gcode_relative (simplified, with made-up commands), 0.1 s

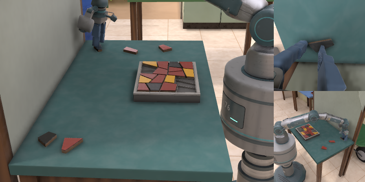R 509 -617 26, 13 -5 -99, 62 78 4, 37. Base. Camera 870 1006 604, -29 -85 -45, -94 33 -2

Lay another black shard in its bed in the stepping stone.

G91 G1 X-7.0 Y2.9 Z0.0
